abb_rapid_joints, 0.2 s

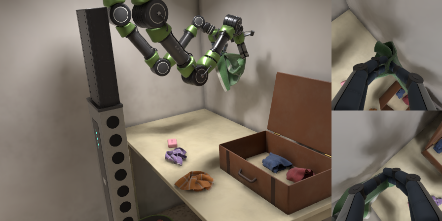R joints -10 30 105 23 -83 140, 689 -77 493, 37 1 -93, -57 -79 -24, 0, tips 0 -6 142, 12 0 142, -12 8 145. L joints -4 28 109 23 -84 142, 681 137 492, 37 1 -93, 66 -71 25, 0, tips 0 9 146, 12 -7 148, -12 -7 147. Torso joints 811. Base. Camera -469 -1557 815, 38 87 -31, 90 -43 -9
T_ROB_R: MoveAbsJ [-10.0,30.2,105.2,23.4,-83.3,140.4], vmax, fine, tool0;
T_ROB_R: g_MoveTo 0.0;
T_ROB_R: Set_thumb [0.0,-6.1,142.0];
T_ROB_R: Set_index [11.5,0.4,142.3];
T_ROB_R: Set_middle [-11.5,7.9,144.9];
T_ROB_L: MoveAbsJ [-4.5,27.8,109.2,23.2,-84.1,142.4], vmax, fine, tool0;
T_ROB_L: g_MoveTo 0.0;
T_ROB_L: Set_thumb [0.0,9.1,146.2];
T_ROB_L: Set_index [11.5,-6.7,147.6];
T_ROB_L: Set_middle [-11.5,-6.9,147.2];
Set_torso [811.5];
Set_base [0.0,0.0,0.0];

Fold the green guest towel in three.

T_ROB_R: MoveAbsJ [-9.9,30.0,105.1,23.4,-83.0,140.0], vmax, fine, tool0;
T_ROB_R: Set_thumb [0.0,8.2,134.3];
T_ROB_R: Set_index [11.5,-5.9,139.4];
T_ROB_R: Set_middle [-11.5,-6.1,138.3];
T_ROB_L: MoveAbsJ [-4.4,27.7,108.9,23.0,-83.9,142.2], vmax, fine, tool0;
T_ROB_L: Set_thumb [0.0,-17.1,131.8];
T_ROB_L: Set_index [11.5,13.6,137.0];
T_ROB_L: Set_middle [-11.5,13.5,136.8];
